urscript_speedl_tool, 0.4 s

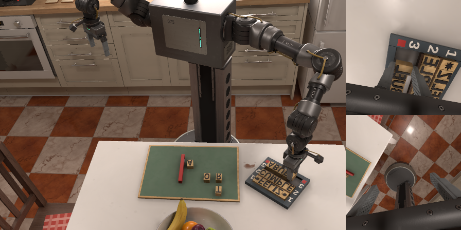R -407 807 1384, 0 100 0, -66 0 75, 110. L 368 1202 935, 0 100 0, -69 0 -72, 35. Camera 1999, -7 66 74, 99 10 0

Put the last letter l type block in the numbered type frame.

speedl(in_tool([0.000, 0.000, 0.000, 0.00, 0.00, 0.00]), a=5) # right
rq_move(0) # right
speedl(in_tool([-0.006, -0.003, 0.031, 0.00, 0.00, 0.00]), a=5) # left
rq_move(188) # left
